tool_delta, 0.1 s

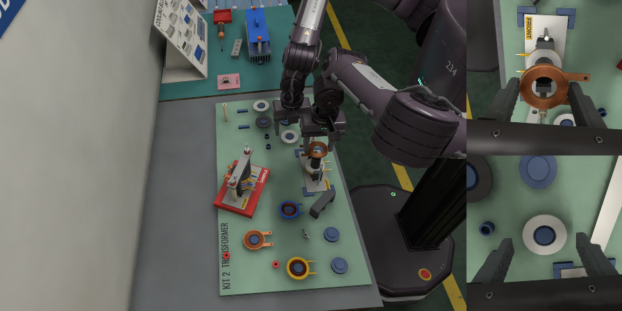R 115 824 730, 0 100 0, 100 0 5, 73. L 178 750 592, 0 100 -1, -100 0 0, 57. Base. Camera 1659, -7 79 61, 100 9 0

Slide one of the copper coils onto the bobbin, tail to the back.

R500500500 L499500511499500496491
